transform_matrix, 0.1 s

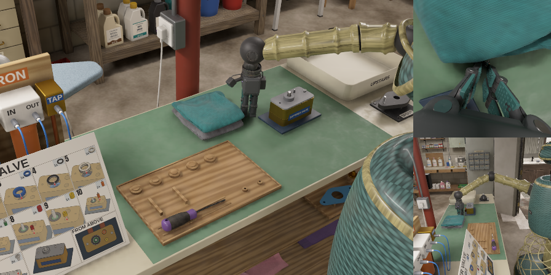R 828 -281 18, 0 0 -100, 79 -61 0, 14. Base. Camera -243 816 1043, 61 -52 -60, -63 -77 3
matrix: 0.614 0.789 -0.002 0.828 0.789 -0.614 -0.001 -0.281 -0.002 -0.001 -1.000 0.018; gripper: 0.014
base: 0.000 0.000 0.000

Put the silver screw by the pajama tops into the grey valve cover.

matrix: 0.614 0.790 -0.003 0.828 0.790 -0.614 -0.001 -0.281 -0.003 -0.002 -1.000 0.016
